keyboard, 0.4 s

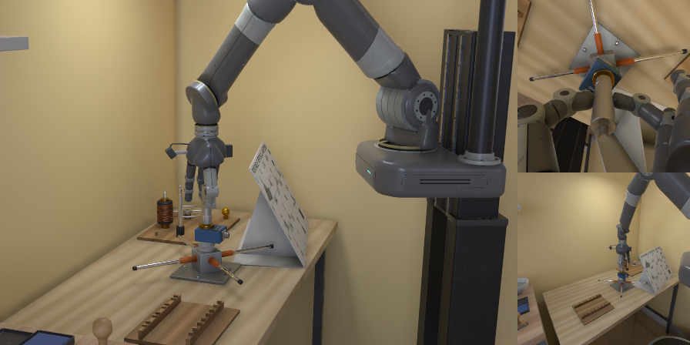R -123 474 1710, 0 100 0, -26 0 97, 20, tips 0 -23 158, 30 98 175, 0 20 160, -30 104 172. Base. Camera 656, 0 22 98, 100 -2 0

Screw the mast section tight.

> d1 e48 x15 index 0 -1 1 ring 0 -4 1
